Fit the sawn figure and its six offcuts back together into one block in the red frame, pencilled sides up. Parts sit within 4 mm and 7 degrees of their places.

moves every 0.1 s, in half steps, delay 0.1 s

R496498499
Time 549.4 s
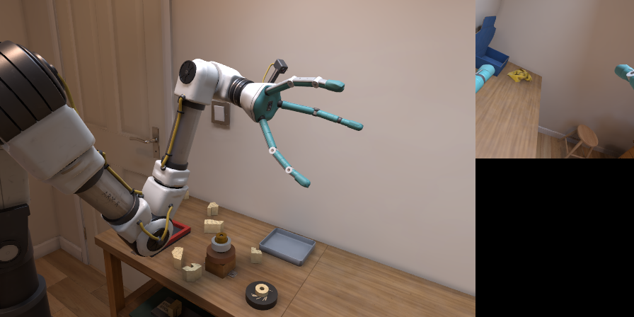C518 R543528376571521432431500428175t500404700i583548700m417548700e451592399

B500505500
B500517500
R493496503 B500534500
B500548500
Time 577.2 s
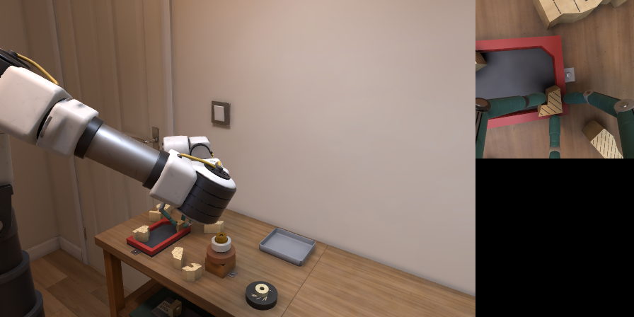C518 R457636483500598522593492535028t500479700i517510700m483510700e486560383

R488458545500502497500t500494500
R480468577500504497500i504502500m496502500
R474480606501506496500
R469488635499508494500
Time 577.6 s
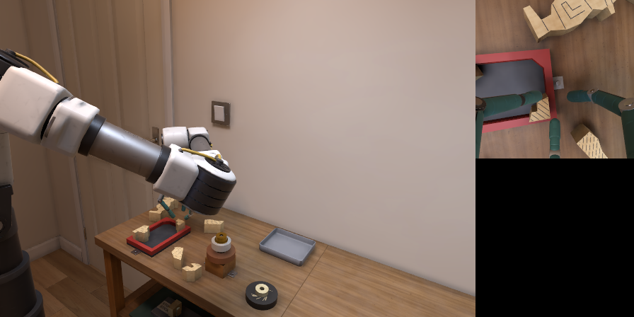C518 R456630489501598522593491534039t500474700i522513700m478513700e486558388

R464494655500510493500e441504647
R460496670501510491500e427500659
R459498676503512492500
R458498674503512492500
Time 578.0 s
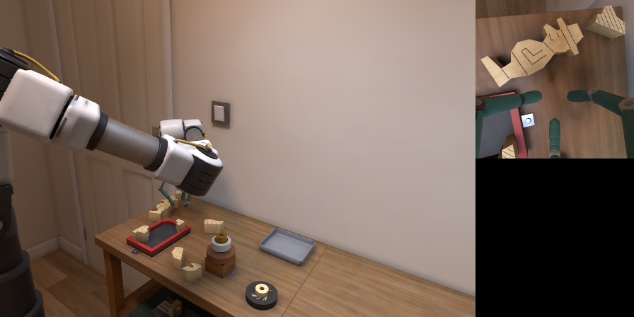C518 R450630516506598521595488529039t500474700i523513700m477513700e475559416

R460498668503510492500
R463500650503510492500
R468504629503508492500
R475506598
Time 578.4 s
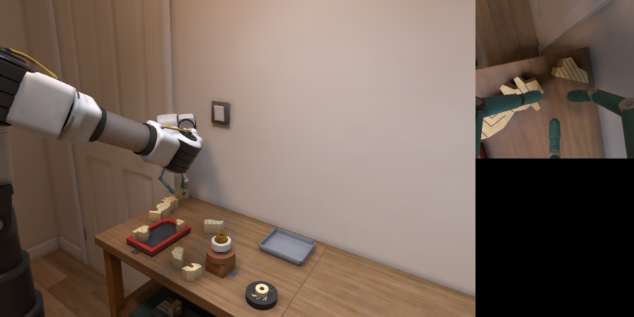C518 R445630540510597521596485524040t500474700i523513700m477513700e460554438

R484510564
R492508536502502497500
hold
hold
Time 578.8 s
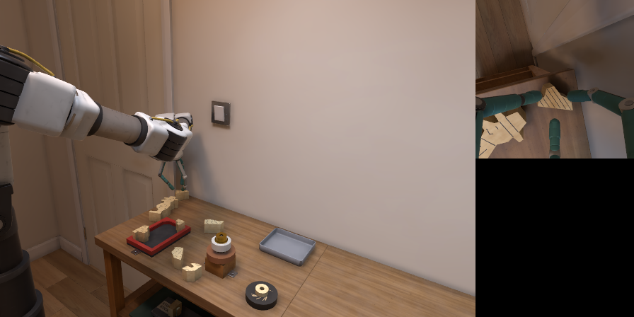C518 R443631548512597522596483523040t500473700i523513700m477513700e453552444

hold
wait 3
R497506500
R497516500502500501500
R497528500
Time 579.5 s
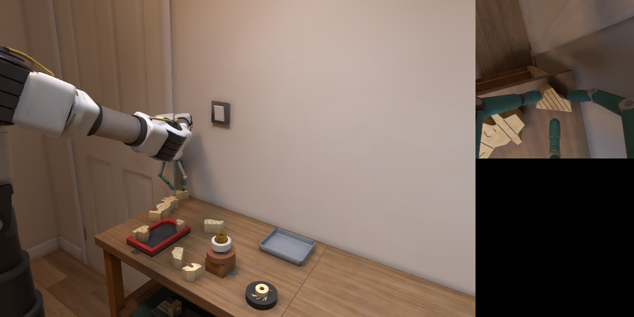C518 R443632548512597522596483522040t500473700i523513700m477513700e452552445

R497538500t500503500i498499500m502499500
R496538499t500504499i495497499m505497499
R497532500t500502500i498499500m502499500
R496522499
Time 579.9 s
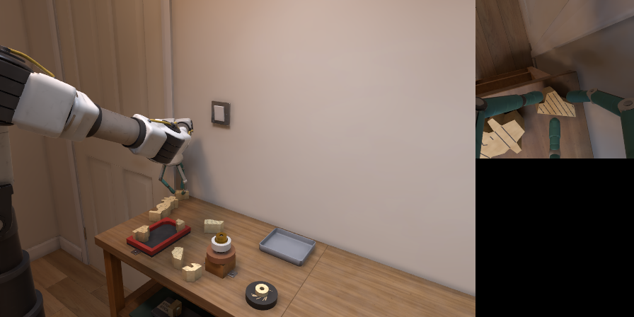C518 R443637549512597523596483522034t500476699i520512699m480512699e451554445

R498512499501502498500
hold
Rt500503500i498498500m503498500
R498498499500500500500t500505500i496497500m505497500
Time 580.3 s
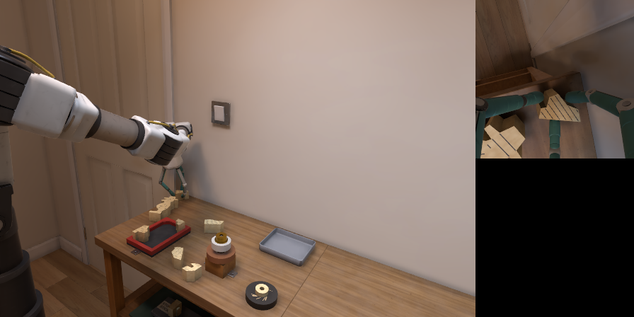C518 R443640549512597523596483522034t500476700i520512700m480512700e450555445

Rt500505500i496497500
Rt500505500i495498500m505497500
Rt500504498i495498498m505497498
Rt500507497i490495496m510494496
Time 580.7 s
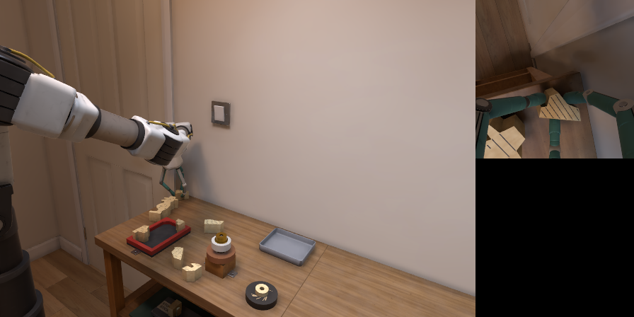C518 R443640549512597523596483522026t500481700i517510700m483510700e450555445

hold
hold
R497486498m509495497
R497472498500502500500
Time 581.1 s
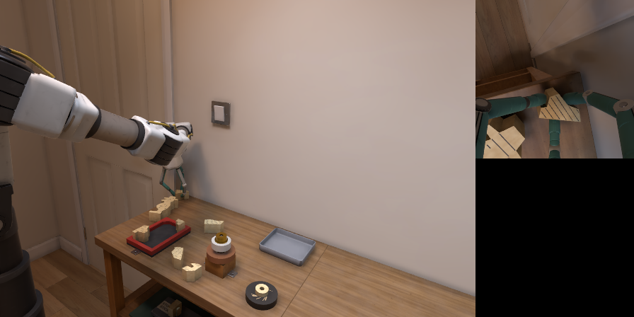C518 R443640549512597523596483522024t500481699i516509699m484509700e450555445

R495452489500512503500
R493436478500526507500e522490489
R492426460496548512500e528494481
R492428443495568518500
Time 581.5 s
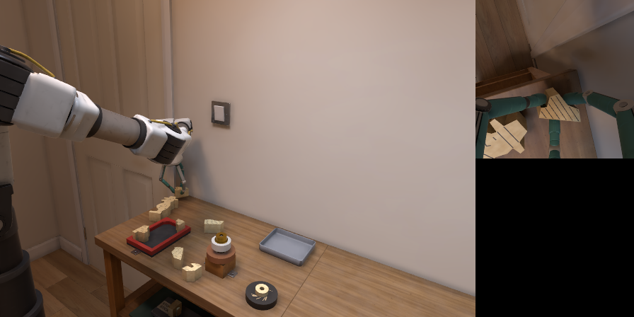C518 R443635547512597523597484517024t500481699i516509699m484509700e452553444

R490444424492588521500
R487462410491606523500
R487478398488622524500
R486488388487636522500e518544454
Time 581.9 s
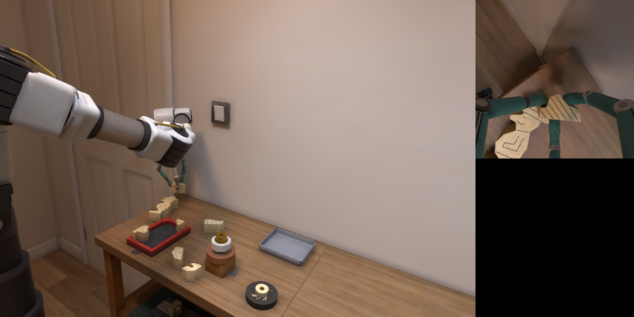C518 R442626537509598516597494478024t500481699i516509699m484509700e457554439

R484494381485646518500e515548452
R483496375481654513500i492494498m510496497e523534450
R484498374480656508500e540506454
R483498375478656504500e551486455
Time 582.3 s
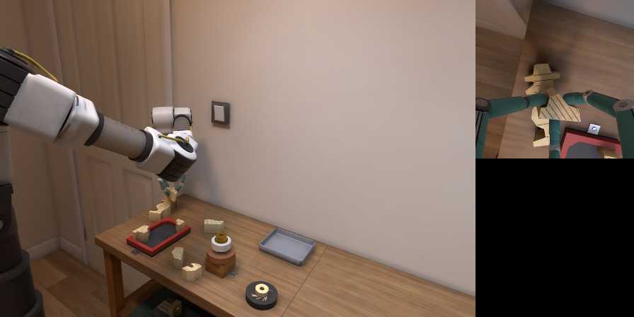C518 R439625517505600501550499414024t500481699i517509700m484510700e462561429

R483498378477650498500e560464459
R484498384476644495500t500505499i490495497m509495497e560456464
R486498392474632492500e553454466
R488500403475618490500e544462470
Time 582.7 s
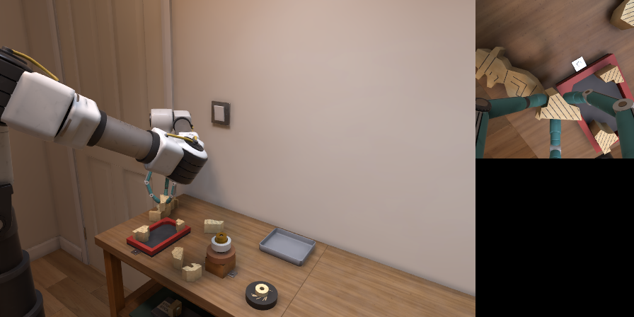C518 R437625500501599490485490402025t500481699i517509700m485510700e469558424

R489504419478600489500e533472474
R490506434483580490500e522488476
R491510454487556491500
R494510471492536494500
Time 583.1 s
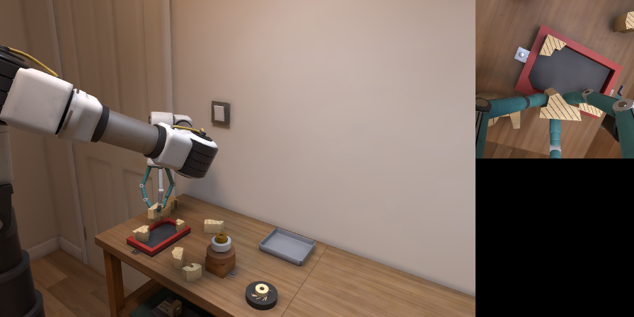C518 R436625486497598479434483427025t500481699i517509700m484509700e475553420

hold
hold
hold
hold
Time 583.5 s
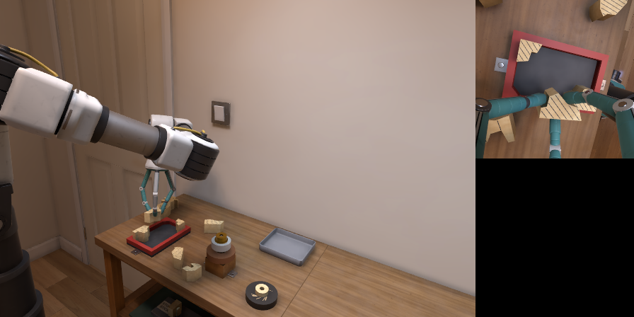C518 R435627482496597476423482439025t500481699i517509700m484509700e476554418

Ri490496497m509494497
hold
R497500500
R497508500498504499500
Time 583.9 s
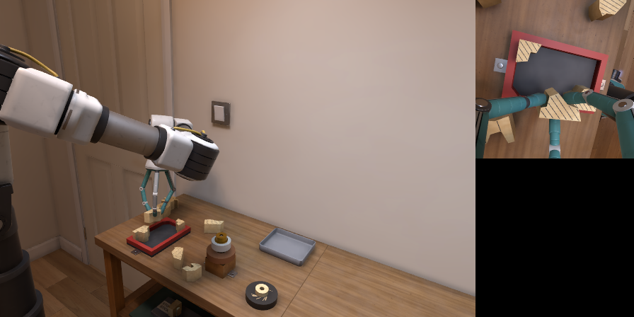C518 R435627482496597476423482439025t500481699i516509700m484509700e476554418

R497516500500506497500
R497524498
R498530496
R496532495
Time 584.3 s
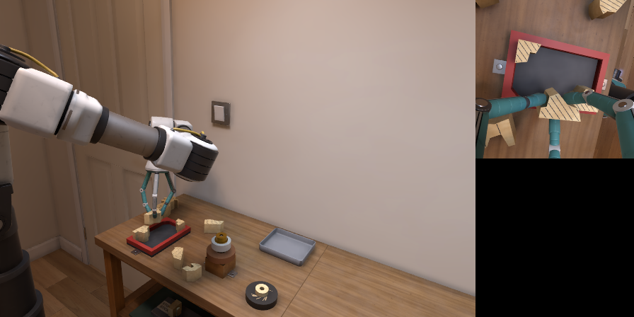C518 R435629482497597476422482441024t500481699i516509700m484509700e475555419

R496534495
R496532495
R497528498
R496522499
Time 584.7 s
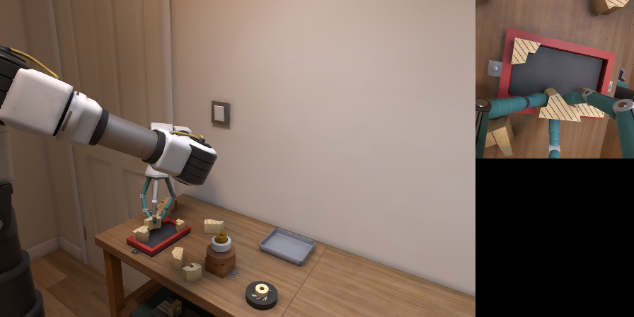C518 R435634481497597476421483441024t500481699i516509700m484509700e475557418

R494518501
R494514501
Rm510496497
R497504500
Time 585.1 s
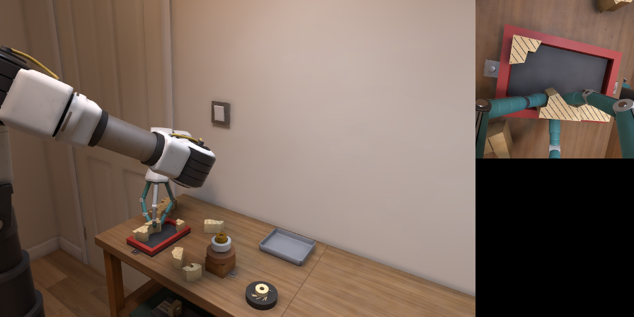C518 R435637481497597476421483441024t500481699i517509700m484509700e474558418

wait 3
Rt500503499i495498498m504497498
Rt500499500i499500500m500499500
Ri501500500m499500500
Rt500498500i501501500m499501500
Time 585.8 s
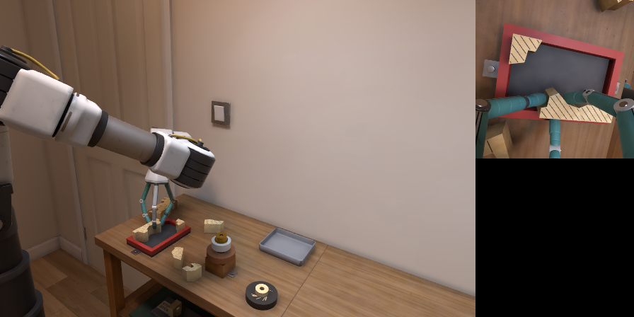C518 R435638481497597476421483441027t500480699i518510700m483510700e474559418

Rt500498500i502501500m498501500
Rt500497500i502501500m498502500
Ri502502500m497502500
Rm497501500
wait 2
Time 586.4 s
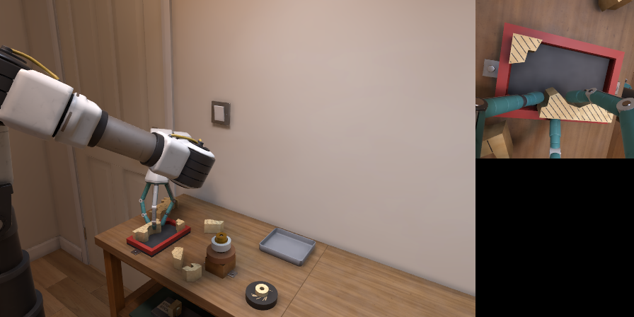C518 R435638481497597476421483441035t500476699i521512700m479512700e474559418

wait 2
R497492500
R497484500
R498470499
R501458496498502499500
R507452483498508496500t500494501i504503500m496503500
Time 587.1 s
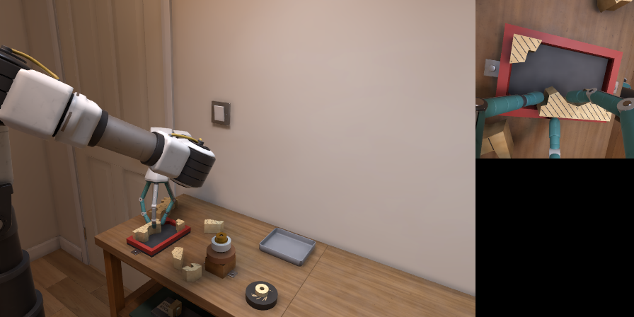C518 R435636481497597476421483441035t500476699i521512700m479512700e474558418

R520456465500520490500t500493501i506503500m494504500
R537466438500534483500t500495500
R555478412502548477500e557470420
R571488389504562471500e564468396
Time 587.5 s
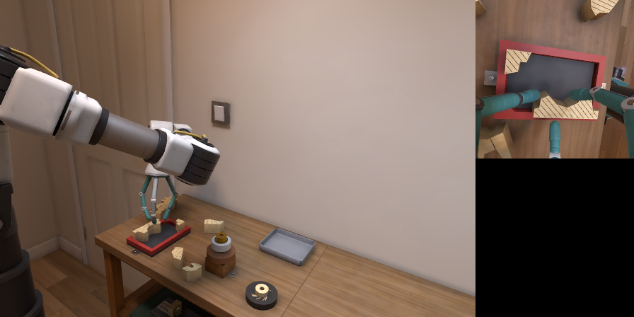C518 R438630477499597476416486447048t500470700i526515700m474515700e477555414

R583494368504572466500e564468374
R590496355507578463500
R594498346508582461500
R593498348509582463500
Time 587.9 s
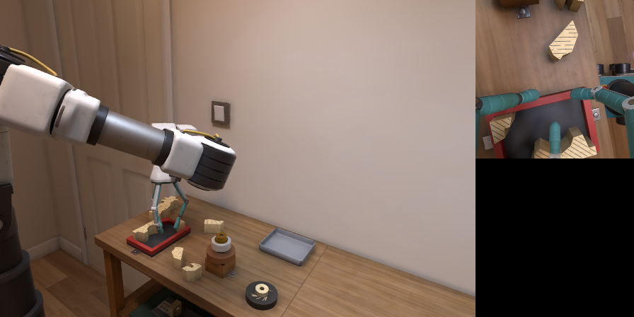C518 R450629460506597478402502478049t500470700i527515700m473516700e487551397

R591496354511580464500
R582498370510572468500
R570502388511562471500
R553506415509548477500
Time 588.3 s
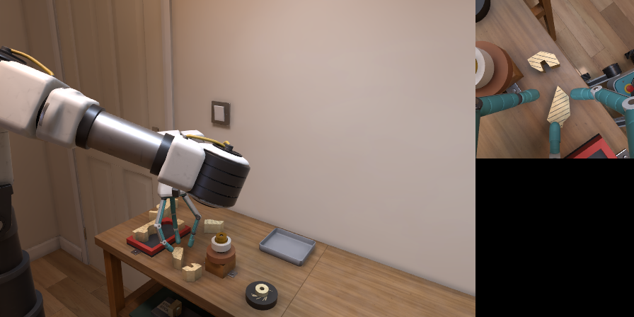C518 R465629437516597479404520520049t500470700i527515700m473516700e492548373

R533510443506532485500
R518508468
R508504486501508496500
hold
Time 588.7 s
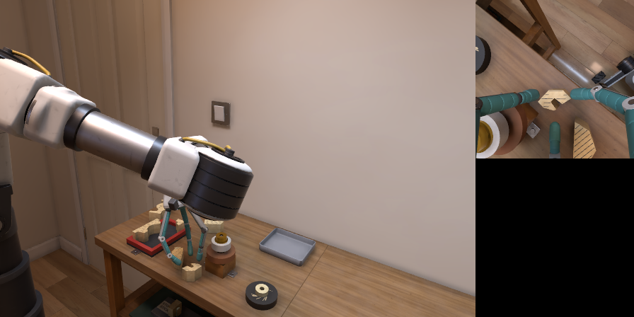C518 R473630426521596479413528541049t500470700i527515700m473516700e492546361

hold
hold
hold
R497504500
R497512500502500501500
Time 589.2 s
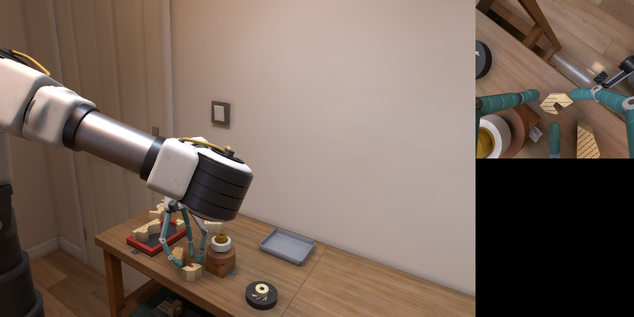C518 R473631426521595479414528542049t500470700i527515700m473516700e492546361

R498522499
R500530500
R500536500
R500540500t500502500i497499500m503498500
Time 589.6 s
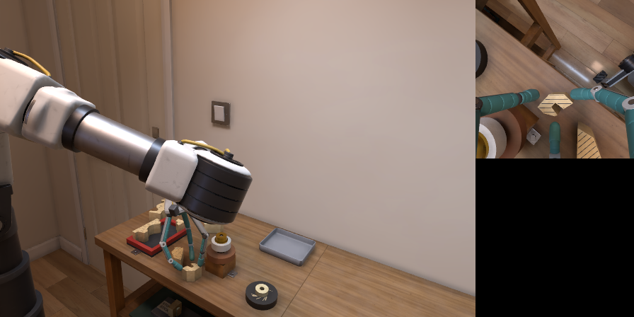C518 R474634426521596480414528542049t500470700i527515700m473516700e492547360

R497534500t500504499i494497498m506497498
R497526500t500502500i498499500m502499500
R497516500
hold
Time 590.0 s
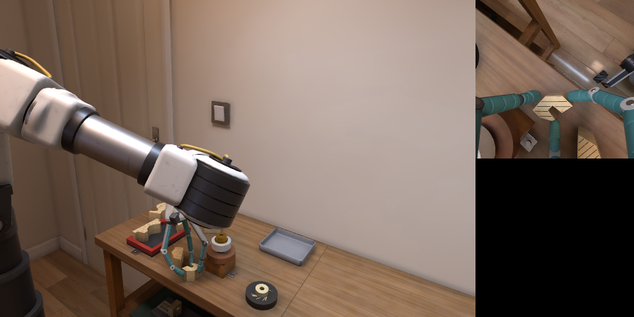C518 R474639426521596480414528542042t500472699i524514699m476514699e491549360

hold
Rt500503500i497498500m503498500
Rt500505500i495497500m505497500
Rt500505500i495497500m505497500
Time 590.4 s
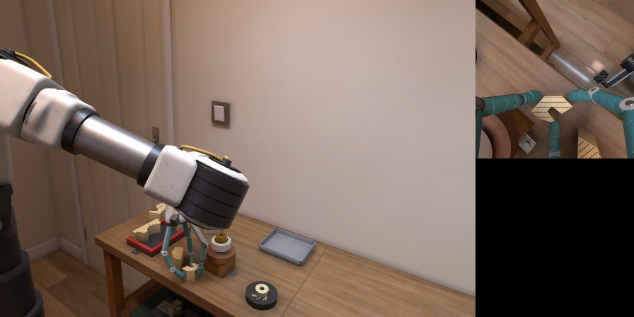C518 R474640426521596480414528542037t500475700i522512700m478513700e491550360

Rt500505500i495497500m505497500
Rt500503499i495497498m504497498
Rt500507497i490495496m509494496
Rm510494496
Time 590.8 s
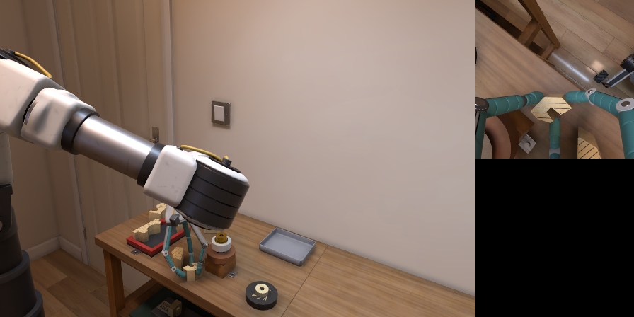C518 R474640426521596480414528542034t500476700i520511700m480512700e491549360

Rt500507498i493495498m508495498
hold
hold
R497486500
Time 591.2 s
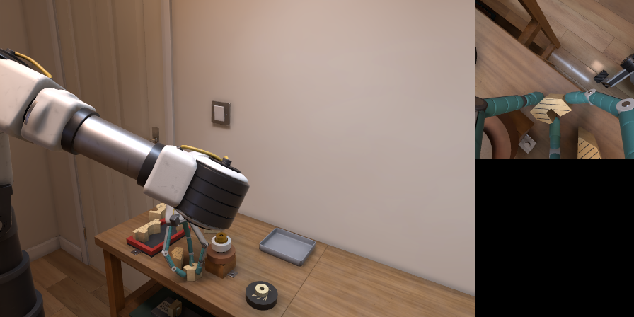C518 R474640426521596480414528542032t500477699i519511699m480512699e491549360

R497472500500498500500e506482495
R491450506500490503500
R486434512498478506500
R475426524496460512500
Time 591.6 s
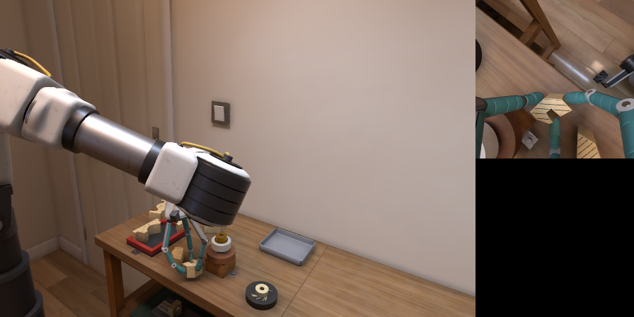C518 R473635426520596481412527539032t500477699i519511699m480512699e492547360

R467428533495444518500
R458444546494424523500
R451462556493406527500
R447480565494390530500i493494498m508494498
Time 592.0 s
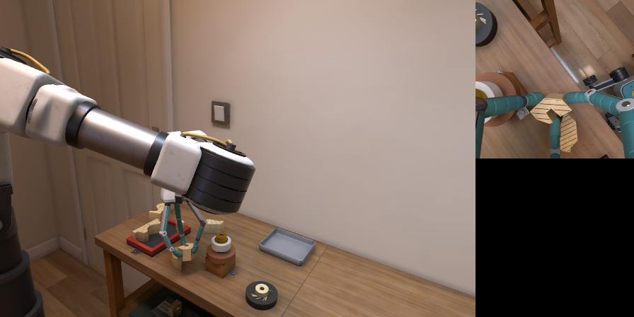C518 R469627431517597484403519512032t500477699i519511699m480512699e493544363

R443490574497378532500e506490551
R441494583499366533500
R441496591502356531500
R445496596505348531500
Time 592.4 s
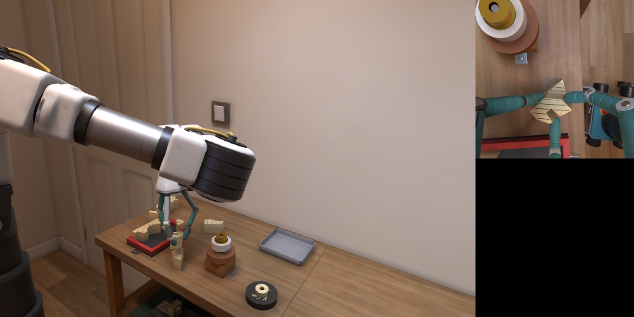C518 R460625443509599489413503451032t500477699i519511699m480512700e494543371

R447496600509342529500
R452498603514340525500
R455498605518342523500m508493497
R461498604523344519500
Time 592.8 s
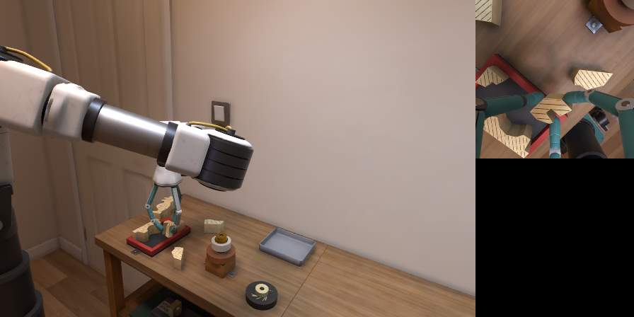C518 R452625458499600497475497403032t500477699i519510699m480512700e493543381

R466498603526350516500
R471498600528358512500
R476498596530366509500e490498545
R480498587530380506500
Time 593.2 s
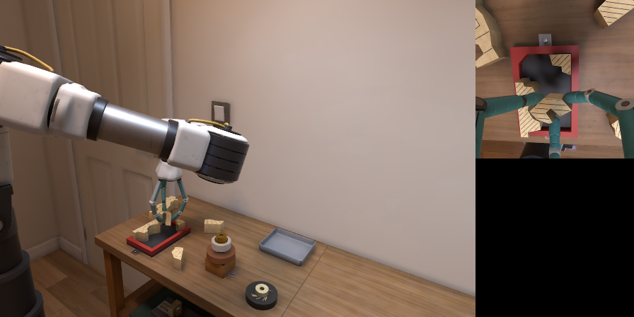C518 R446625474489599505550510414032t500477699i519510699m480511700e492543390

R486498578529394504500
R488500565526412501500
R492506553522430501500
R493508537516450499500
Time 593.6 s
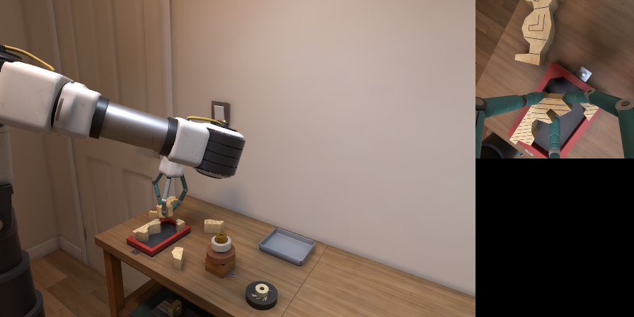C518 R444625486482598511586521454032t500477699i519510699m480511700e490543397

R495510524510470500500
R496508512506484499500
R497504505
hold
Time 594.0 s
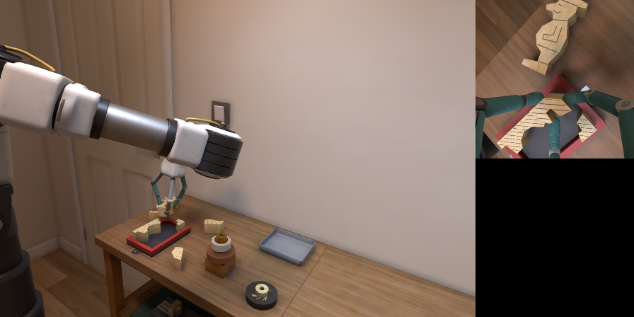C518 R443627490480597513593523471032t500477699i519510699m480511700e489544399

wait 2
R497506498497500498500
R497514498496500495500
R495524497t500506499i494496498m508493497
R495530497
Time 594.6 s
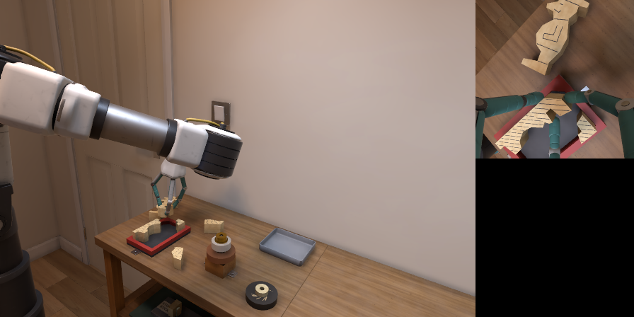C518 R443628490481597512593522472032t500477699i519510699m480511700e489545400

R495534497498500499500
R495534497
R497530498
R497528498
